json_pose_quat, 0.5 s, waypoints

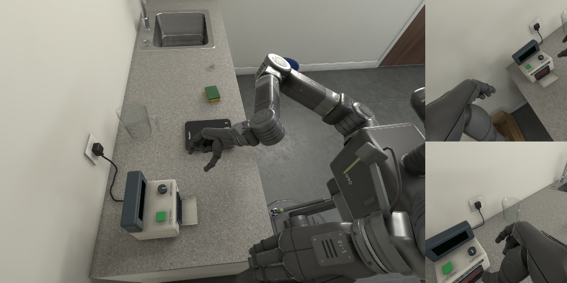R 573 -105 256, 54 38 -75, 57 -82 -1, 39, tips 15 9 124, 15 84 125, 6 43 74, -10 41 66, -21 40 59. L 430 174 400, 0 0 -100, -100 0 0, 96, tips 15 12 123, 21 -106 124, 4 -106 125, -13 -107 122, -28 -104 102. Camera 569 214 808, -6 -56 -82, -100 9 1
{"right": {"position": [0.573, -0.105, 0.256], "rotation": [0.109, -0.893, -0.280, -0.335], "gripper": 0.039, "thumb": [0.015, 0.009, 0.124], "index": [0.015, 0.084, 0.125], "middle": [0.006, 0.043, 0.074], "ring": [-0.010, 0.041, 0.066], "little": [-0.021, 0.040, 0.059]}, "left": {"position": [0.430, 0.174, 0.400], "rotation": [0.001, 0.707, -0.707, 0.000], "gripper": 0.096, "thumb": [0.015, 0.012, 0.123], "index": [0.021, -0.106, 0.124], "middle": [0.004, -0.106, 0.125], "ring": [-0.013, -0.107, 0.122], "little": [-0.028, -0.104, 0.102]}}

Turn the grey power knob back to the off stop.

{"right": {"position": [0.573, -0.103, 0.256], "rotation": [0.110, -0.893, -0.280, -0.334], "thumb": [0.016, 0.010, 0.124], "ring": [-0.010, 0.040, 0.065], "little": [-0.022, 0.040, 0.058]}, "left": {"rotation": [0.000, 0.707, -0.707, 0.000]}}
